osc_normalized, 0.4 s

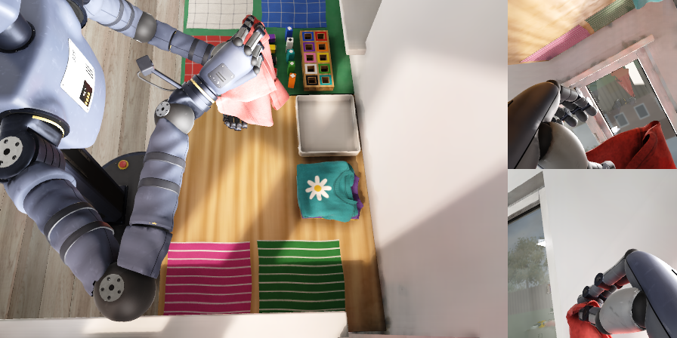R 502 -10 1391, 46 88 -14, 62 -21 76, 0, tips 14 38 126, 24 50 126, 5 51 126, -10 43 56, -22 42 51. L 483 47 976, 12 -68 73, 10 74 67, 60, tips 15 -10 124, 21 -84 126, 4 -84 125, -13 -85 122, -28 -86 109. Base. Camera 487 -534 1985, 2 37 -93, 100 -3 1

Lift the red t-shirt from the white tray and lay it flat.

[0.000, 0.000, 0.000, 0.000, 0.000, 0.000, 1.00, 0.000, 0.000, 0.000, 0.000, 0.000, 0.000, 0.000, 0.000, 0.000, 0.000, 0.000, 0.000, 0.000, 0.000, 0.000, -0.011, -0.166, 0.032, -0.117, 0.056, -0.126, 0.12, 0.000, -0.056, 0.000, 0.000, 0.036, 0.001, -0.002, 0.038, 0.004, -0.002, 0.058, -0.002, 0.002, 0.063, -0.001, 0.000, 0.000, 0.000]
